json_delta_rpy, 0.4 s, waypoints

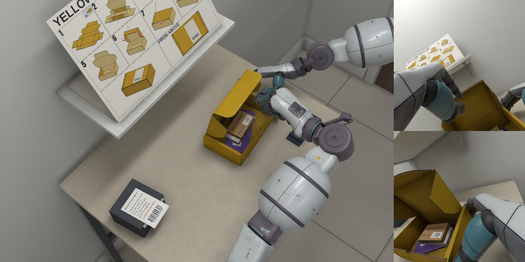R 825 -100 38, -12 81 -57, 99 15 0, 119, tips 21 -20 147, 30 136 148, 6 131 154. L 742 -11 205, 71 1 -70, -70 -1 -71, 0, tips 23 -47 151, 24 -78 155, 9 -56 79. Base. Camera 323 661 1338, 38 -37 -85, -75 -66 -5

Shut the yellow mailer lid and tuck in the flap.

{"right": {"position": {"x": -0.4, "y": 0.0, "z": -0.3}, "rotation": {"roll": -0.2, "pitch": 0.1, "yaw": 0.2}, "thumb": {"thumb_x": -1.2, "thumb_y": 5.5, "thumb_z": 1.3}, "index": {"index_x": 0.3, "index_y": -6.2, "index_z": 2.3}, "middle": {"middle_x": -0.1, "middle_y": -8.6, "middle_z": 1.1}}, "left": {"position": {"x": 7.1, "y": -0.5, "z": 25.0}, "rotation": {"roll": 0.1, "pitch": 17.9, "yaw": 2.7}, "grip": 0.21, "thumb": {"thumb_x": -1.1, "thumb_y": 19.6, "thumb_z": 2.5}, "index": {"index_x": -2.1, "index_y": -12.0, "index_z": 0.0}, "middle": {"middle_x": 0.0, "middle_y": 1.2, "middle_z": 10.1}}}
